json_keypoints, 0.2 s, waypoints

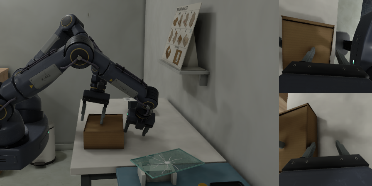R 559 -42 47, -17 58 -80, 98 -3 -22, 70. L 377 -24 95, -18 -26 -95, -98 2 18, 70. Base. Camera 426 -1270 496, 12 97 -22, 99 -11 3
{"right": {"points": [579.3, -111.5, 143.2, 515.8, -40.8, 57.4, 603.1, -43.0, 37.6]}, "left": {"points": [398.1, 7.1, 208.7, 332.1, -23.0, 103.0, 421.0, -24.6, 86.6]}, "base": [0.0, 0.0, 0.000]}

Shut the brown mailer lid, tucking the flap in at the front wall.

{"right": {"points": [579.1, -111.6, 143.2, 515.6, -40.8, 57.4, 602.9, -43.0, 37.7]}, "left": {"points": [398.8, 7.5, 207.5, 331.7, -23.0, 102.5, 420.5, -24.8, 85.3]}}
